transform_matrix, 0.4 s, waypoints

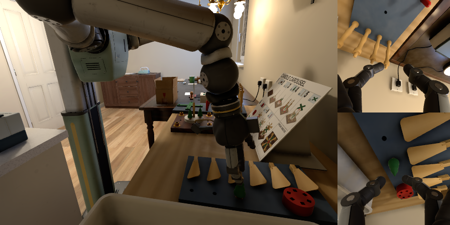R 536 -524 102, 23 -8 -97, 45 89 3, 29, tips 0 -24 145, 23 103 129, 0 22 147, -23 102 129. L 716 272 241, 39 10 -92, -25 97 0, 34, tips 0 27 145, 23 -103 129, 0 -25 147, -23 -103 129. Base. Camera 389 -868 371, -4 95 -32, 100 3 -5
right matrix: -0.863 0.449 0.233 0.536 0.442 0.893 -0.083 -0.524 -0.245 0.032 -0.969 0.102; gripper: 0.029; thumb: 0.000 -0.024 0.145; index: 0.023 0.103 0.129; middle: 0.000 0.022 0.147; ring: -0.023 0.102 0.129
left matrix: -0.886 -0.252 0.390 0.716 -0.231 0.968 0.099 0.272 -0.403 -0.003 -0.915 0.241; gripper: 0.034; thumb: 0.000 0.027 0.145; index: 0.023 -0.103 0.129; middle: 0.000 -0.025 0.147; ring: -0.023 -0.103 0.129
base: 0.000 0.000 0.000

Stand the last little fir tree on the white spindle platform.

right matrix: -0.864 0.451 0.224 0.541 0.444 0.892 -0.085 -0.523 -0.238 0.026 -0.971 0.067; index: 0.023 0.103 0.128; ring: -0.023 0.103 0.130
left gripper: 0.035; thumb: 0.000 0.028 0.145; middle: 0.000 -0.025 0.146
